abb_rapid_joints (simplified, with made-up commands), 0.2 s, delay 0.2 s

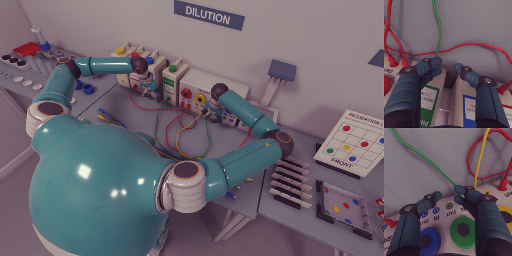R joints 83 62 -65 107 78 -78 -11, 512 -166 88, 25 10 -96, 23 96 16, 24, tips 0 -21 146, 12 20 147, -12 19 147. L joints 79 59 -59 109 76 -84 -15, 503 160 92, 25 -9 -96, -16 98 -13, 24, tips 0 21 145, 12 -20 147, -12 -20 147. Torso joints 471. Base. Camera -150 -293 784, 61 20 -76, 41 -91 8
T_ROB_R: MoveAbsJ [82.9,61.7,-65.3,106.9,78.4,-78.4,-11.5], v10, fine, tool0;
T_ROB_R: g_MoveTo 23.6;
T_ROB_R: Set_thumb [0.0,-21.1,145.6];
T_ROB_R: Set_index [11.5,19.9,146.6];
T_ROB_R: Set_middle [-11.5,19.4,146.6];
T_ROB_L: MoveAbsJ [78.8,59.4,-58.6,108.5,76.0,-83.9,-15.1], v10, fine, tool0;
T_ROB_L: g_MoveTo 23.6;
T_ROB_L: Set_thumb [0.0,21.0,145.3];
T_ROB_L: Set_index [11.5,-19.7,146.6];
T_ROB_L: Set_middle [-11.5,-19.7,146.6];
Set_torso [471.2];
Set_base [0.0,0.0,0.0];

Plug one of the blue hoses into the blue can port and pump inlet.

T_ROB_R: MoveAbsJ [80.5,71.0,-63.5,116.8,80.0,-82.6,8.8], v200, fine, tool0;
T_ROB_R: g_MoveTo 23.5;
T_ROB_R: Set_thumb [0.0,-20.8,145.5];
T_ROB_R: Set_index [11.5,20.3,146.6];
T_ROB_R: Set_middle [-11.5,20.2,146.9];
T_ROB_L: MoveAbsJ [75.0,71.1,-56.6,118.3,78.4,-86.1,5.6], v300, fine, tool0;
T_ROB_L: g_MoveTo 23.8;
T_ROB_L: Set_thumb [0.0,20.7,145.2];
T_ROB_L: Set_index [11.5,-20.0,146.4];
T_ROB_L: Set_middle [-11.5,-20.2,146.6];
